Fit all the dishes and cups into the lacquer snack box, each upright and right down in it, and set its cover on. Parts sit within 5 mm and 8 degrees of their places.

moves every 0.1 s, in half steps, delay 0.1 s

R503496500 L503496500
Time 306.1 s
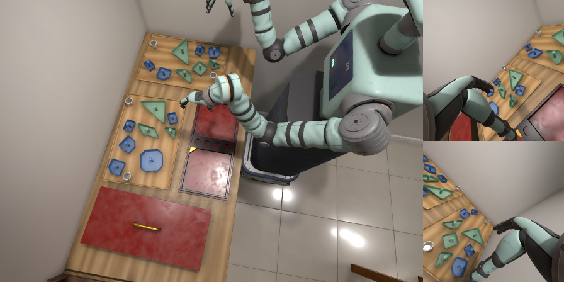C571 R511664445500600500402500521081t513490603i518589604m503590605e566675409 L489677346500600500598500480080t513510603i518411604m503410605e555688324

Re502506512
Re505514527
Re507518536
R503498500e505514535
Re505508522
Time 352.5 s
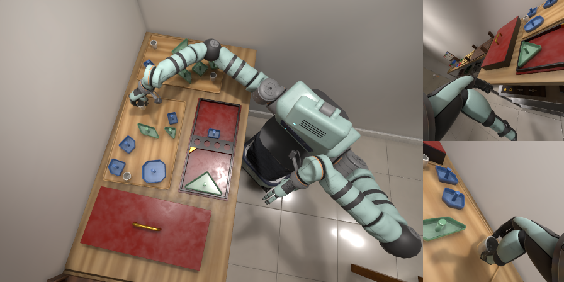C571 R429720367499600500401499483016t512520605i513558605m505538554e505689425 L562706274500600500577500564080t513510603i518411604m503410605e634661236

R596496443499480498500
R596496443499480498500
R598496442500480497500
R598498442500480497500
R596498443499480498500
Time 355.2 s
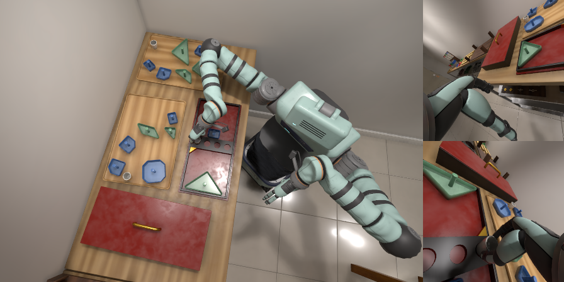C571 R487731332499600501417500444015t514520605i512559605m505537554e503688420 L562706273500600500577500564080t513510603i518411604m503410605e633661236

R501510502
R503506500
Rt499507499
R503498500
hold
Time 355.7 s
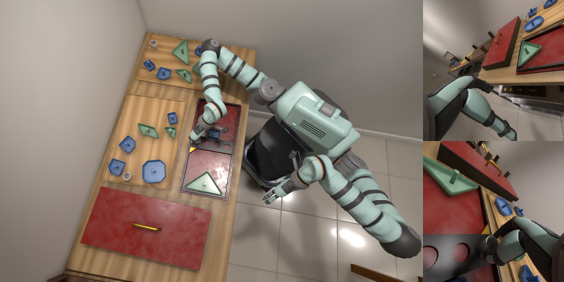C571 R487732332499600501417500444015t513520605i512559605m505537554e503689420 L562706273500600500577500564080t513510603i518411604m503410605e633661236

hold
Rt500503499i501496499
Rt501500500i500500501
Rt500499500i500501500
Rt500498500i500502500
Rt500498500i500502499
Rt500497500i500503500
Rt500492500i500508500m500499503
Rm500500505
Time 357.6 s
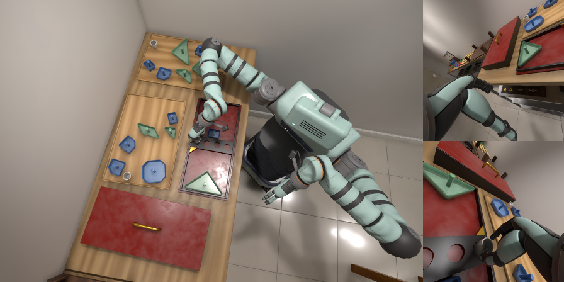C571 R485725336499600500414499450020t513517605i513562606m505537562e505687423 L562706273500600500577500564080t513510603i518411604m503410605e633661236

R466492578500534500500t500507498i500492498m500500497
R461496587500538500500t500501500i500499500m499500500
R456498591503540500500t500503500i500498500m499500500
R456498591503540500500t499499501i499502501m500500502
R458496593500540500500t500502500i500498500m500500501e535508536
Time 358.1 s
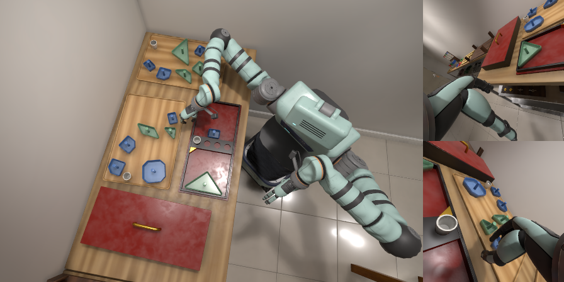C571 R474725360500600500401500483012t513522604i513556605m505537562e516688437 L562706274500600500577500564080t513510603i518411604m503410605e633661236

R459496591500540500500t500499500i500501500
R459496591501540502500t500499500i500501500
R456496591501540502500
R456496591501540502500
R459498591501540502500
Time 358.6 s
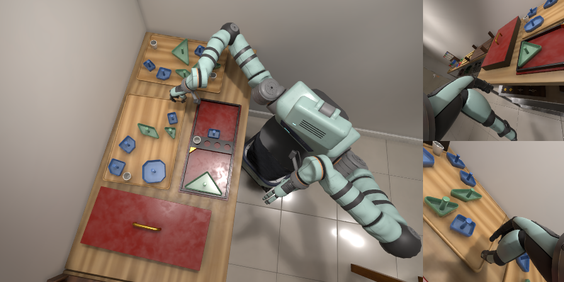C571 R461725386500600500402500521013t513521604i513558605m505537562e526688444 L562706274500600500577500564080t513510603i518411604m503410605e633661236

R459498591501540502500e507502505
R456496591502540499500e500506503
R456496591500540500500
R458496590501540502500
R461498585501538502500
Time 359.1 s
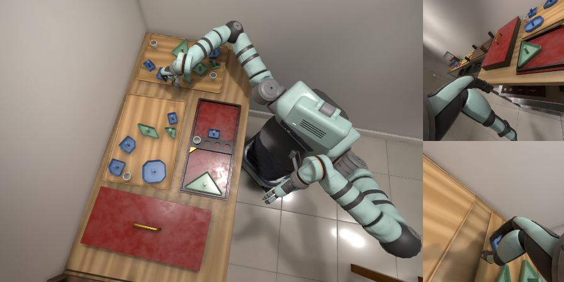C571 R450725409500600499415501553013t513521604i513558605m505537562e528688445 L562706274500600500577500564080t513510603i518411604m503410605e633661236

R463502578501534502500
R472506560501526502500
R485508536503516500500
R494506515
R500500503501502502500
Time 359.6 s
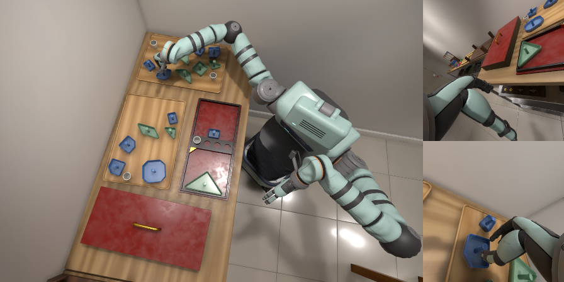C571 R442727425501600500431500572013t513521604i513558605m505537562e526688444 L562706274500600500577500564080t513510603i518411604m503410605e634661236

hold
hold
hold
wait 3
R503496497
hold
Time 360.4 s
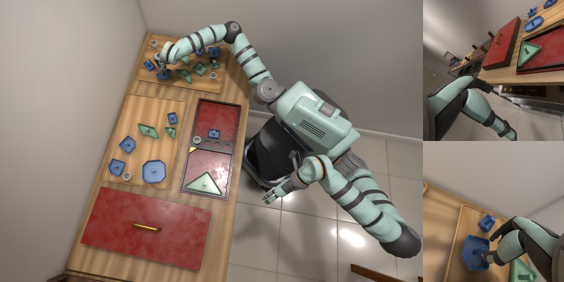C571 R442727425500600500431500572013t513521604i513558605m505537562e526688444 L562706274500600500577500564080t513510603i518411604m503410605e633661236

hold
R503496500
R503498500
R504504502
R504512502t500502500i500498500
R504518499t500503500
R504520499t500506499i500495499m500500498
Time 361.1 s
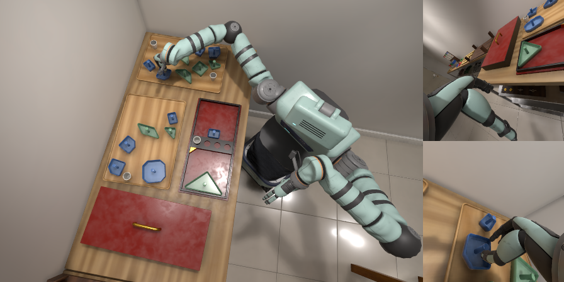C571 R443730425500600500431500572012t513522604i513557605m505537562e526688444 L562706274500600500577500564080t513510603i518411604m503410605e633661236

R503516500t500504500i500496500m501500500
R503508500t500503500m500500501
R503502500t500502501i500497501m500500501
Rt500503500i500496500
Rt499504500i500495500
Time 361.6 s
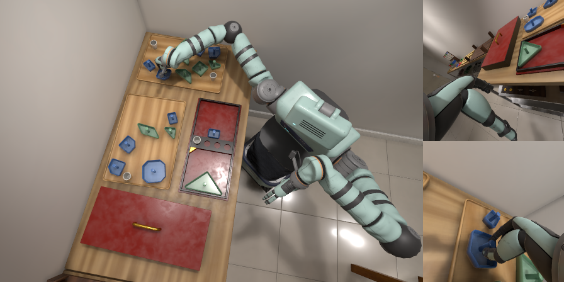C571 R443734425500600500431500572005t513527605i513552606m505536562e526687444 L562706274500600500577500564080t513510603i518411604m503410605e634661236

Rt500505500i501494500
R502494499t500503499i500496499
R502482499t501507498i501493497m500500498
R504468499m500500497e494506499
R509446492500494500500t501509497i501492497e497506500
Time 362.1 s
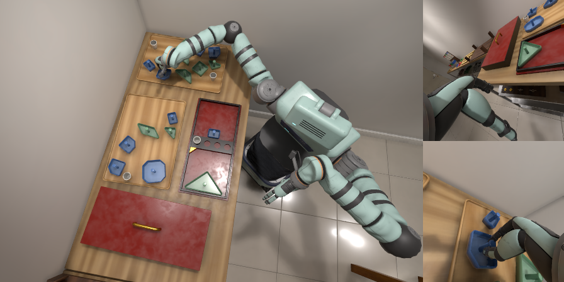C571 R442731425500600500431500572002t513528605i513549605m505537561e526688444 L561706274500600500577500564080t513510603i518411604m503410605e634661236

R516430479500488500500i501492498m500500497e500502500
R531442456501472502500t501509498
R546462430501458502500
R556480417500448500500m500500497
R559492409499442498500e515510511
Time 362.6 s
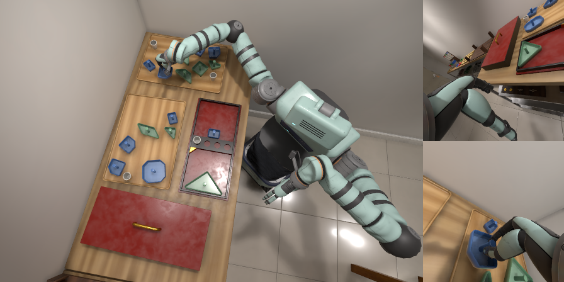C571 R452719411499600501412499548001t513529605i513550606m505537557e530688447 L562706274500600500577500564080t513510603i518411604m503410605e634661236

R561496405499442498500e506512508
R561498405499442498500m500500498e501510504
R561498405499440498500e494508499
R563496403499440498500e488506495
R563496403499442498500e480504491
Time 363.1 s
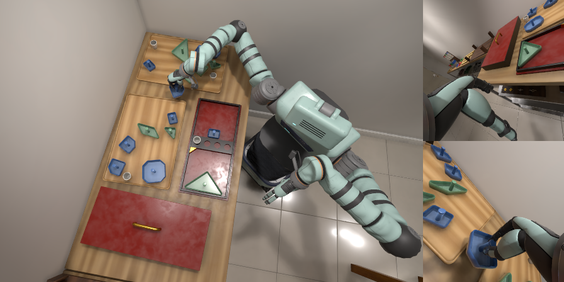C571 R468719385499600501400499494001t513529605i513550606m505537554e531691448 L562706274500600500577500564080t513510603i518411604m503410605e633662236

R561498405499442498500e473502486
R561498405499440498500e468498480
R561498405497440497500e463496474
R561496405499442498500e456494469
R558500410499444498500
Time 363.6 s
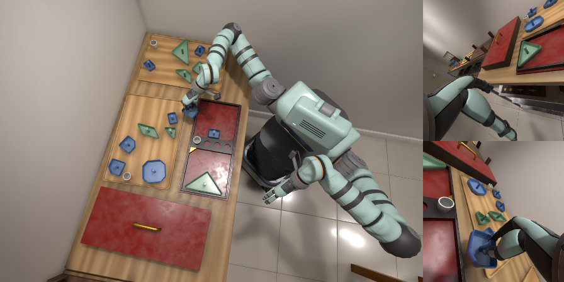C571 R482719361500600501415500447001t513529605i513550606m505537554e522691443 L562706274500600500577500564080t513510603i518411604m503410605e633662236

R548514429499456498500
R533528452497470500500
R518530475497484500500
R509522492499494498500
R504510499
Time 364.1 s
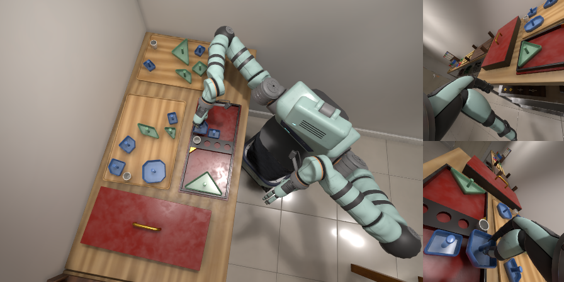C571 R491725347500600500435500424001t513529605i513550606m505537554e518689438 L562706273500600500577500564080t513510603i518411604m503410605e633661236

hold
hold
hold
R503500500498498501500
R503506503498496501500
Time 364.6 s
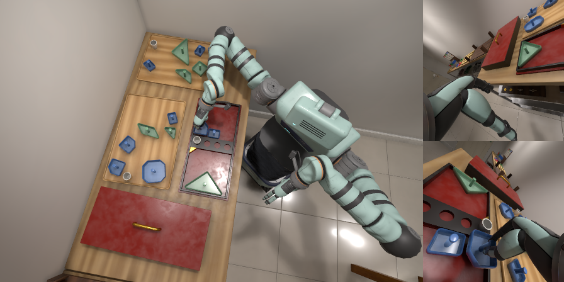C571 R491726347500600500436500424001t513529605i513550606m505537554e518689439 L562706273500600500577500564080t513510603i518411604m503410605e633661236

R503512503498498501500
R503516500
R503518500
R503518500
R503514500
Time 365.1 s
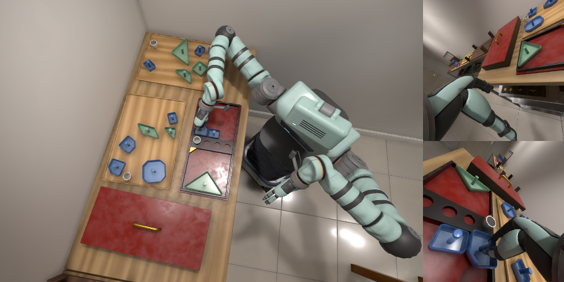C571 R491731347500600499437499423001t513529605i513550606m505537554e519690440 L562706273500600500577500564080t513510603i518411604m503410605e633661236

R503508500
R503502500
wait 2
Rt500504499i501495499
Rt500501500i500500501
Rt500499500i500501500
Rt500498500i500501499
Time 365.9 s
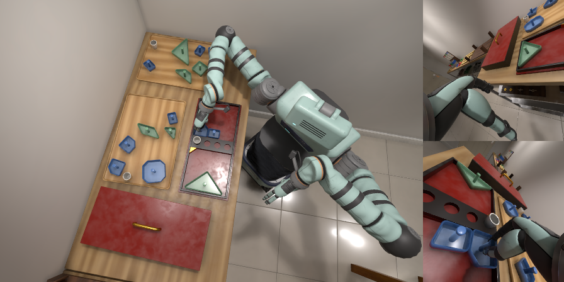C571 R491733347499600499436499423003t513528605i513551607m505537554e519690440 L562706273500600500577500564080t513510603i518411604m503410605e633661236

Rt500498500i500502499
Rt500497500i499503500
Rt500493500i499507500m500499502
Rt500494499m500500504
Ri500504499
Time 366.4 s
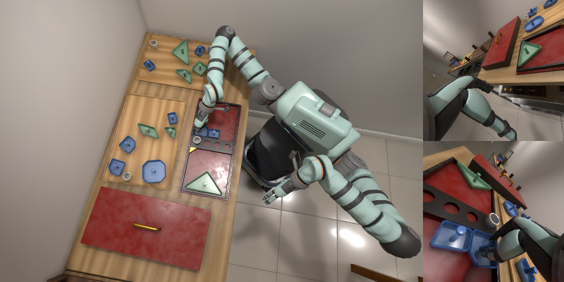C571 R491733347499600499437499423012t513522605i512557606m505536556e519690440 L562706273500600500577500564080t513510603i518411604m503410605e633661236

Rm500500502
Rm500500502
Rm500500502
R503492500
R503480500i500499500m500500502
R496466508500502500500m500500502
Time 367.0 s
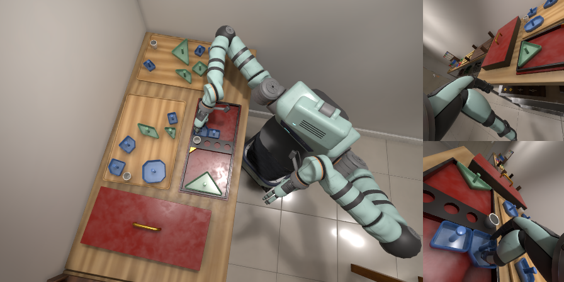C571 R491732347499600499436499423014t513521604i513558605m505536560e519690440 L562706273500600500577500564080t513510603i518411604m503410605e633661236

R487454519500508500500
R472460539500520500500m500500502
R456478563500530500500e525510521
R443492579500536500500e532512526
R438496585500540500500e532508523
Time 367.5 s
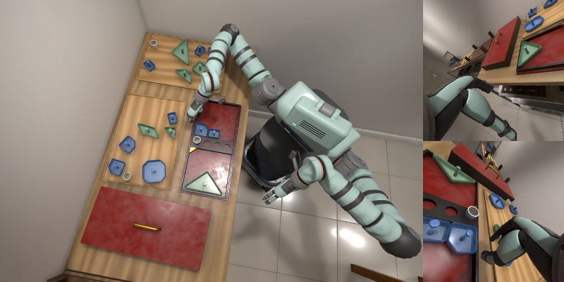C571 R481725361500600498422499438014t513521604i513558605m505536562e526691445 L562706273500600500577500564080t513510603i518411604m503410605e633661236

R437498589503542500500e527504517
R435498588503542500500e520502512
R435498588501542502500e514500507
R435496588501544502500e508498504
R437496589503544500500e502494499
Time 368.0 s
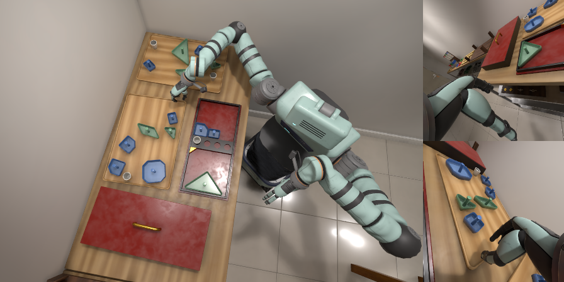C571 R463725385500600499404500473014t513521604i513558605m505536562e532692449 L562706274500600500577500564080t513510603i518411604m503410605e633661236

R437498589503542500500e496494495
R437496587501542502500e489494493
R435496588501542502500e484494490
R435496588501542502500e477492485
R437498587504542502500e469494482
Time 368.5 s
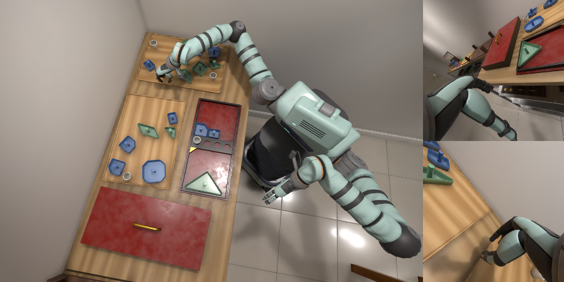C571 R444725409501600499401501513014t513521604i513558605m505536562e530691447 L562706274500600500577500564080t513510603i518411604m503410605e633662236

R437496587503542503500e464494478
R435496588501542502500e459494472
R437500584501542502500e453498466
R443504576501538502500
R458506559504528502500
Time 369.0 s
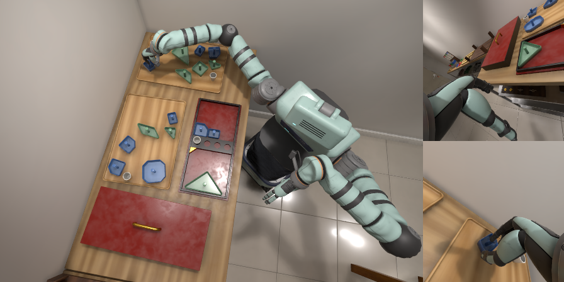C571 R426726434501600499414502552014t513521604i513558605m505536562e520690440 L561706273500600500577500564080t513510603i518411604m503410605e633662236

R474506535504518502500
R488504517
R498500507501504502500
hold
hold
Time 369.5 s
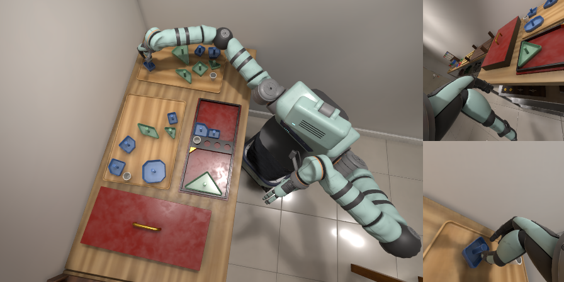C571 R423727438501600500418501557014t513521604i513558605m505536562e516690437 L562706274500600500577500564080t513510603i518411604m503410605e634662236

R503506495
R503514495t500502500i500498500
R503518497
R504520499t501505499i501495499m500500498
R504514499t500503500i500496500m500501500
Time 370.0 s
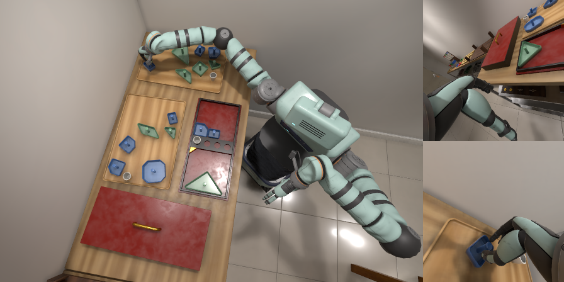C571 R423732437501600500418500557010t513523604i513555605m505536562e517690438 L562706274500600500577500564080t513510603i518411604m503410605e634662236

R503508500t500503500
Ri500498501m500500501
Rt499503500i500496500
Ri501495500
Rt500503501i501495500
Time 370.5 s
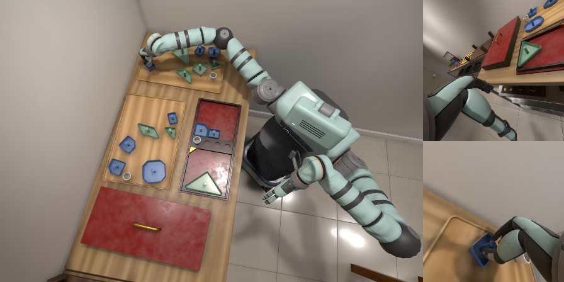C571 R423734437501600500418500557004t512527604i513550605m506537562e517690438 L562706274500600500577500564080t513510603i518411604m503410605e634662236

Rt500501501i500499500
R502484499t501503499i500497498m500500499
R503468497500498500500t501506497i501494497m500500497
R509448492500494500500i501494498
R520432483500486500500t501507498i501493498m500500497
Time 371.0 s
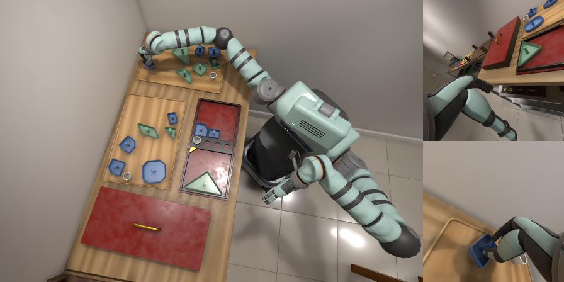C571 R424728437501600500417501555002t513528604i514549605m506537560e517690438 L561706274500600500577500564080t513510603i518411604m503410605e634662236

R537440464500468503500m500500497
R556460443498450501500
R569478430500440500500m500500497e546510537
R574490423500434500500e545518535
R577498420499430498500e540518529
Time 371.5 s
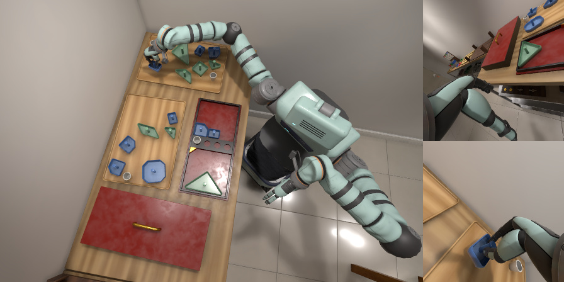C571 R440719419499600501400499505002t513528604i513548605m506537556e529691447 L562706274500600500577500564080t513510603i518411604m503410605e634661236

R578498419499430498500m500501498e531518521
R577498418499430498500e523518515
R576498419497430497500e513518510
R577496420497428497500e505518506
R577496420499428498500e500514503
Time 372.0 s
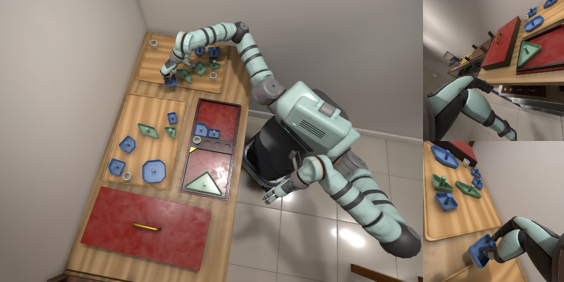C571 R461719397499600501419500442003t513528604i513548605m506538554e536697452 L562706273500600500577500564080t513510603i518411604m503410605e633661236

R577496420499430498500e490512498
R577496418497430497500e481510493
R577498418497430497500e475502489
R577498418499430498500e469496484
R577496420499432498500e462492480
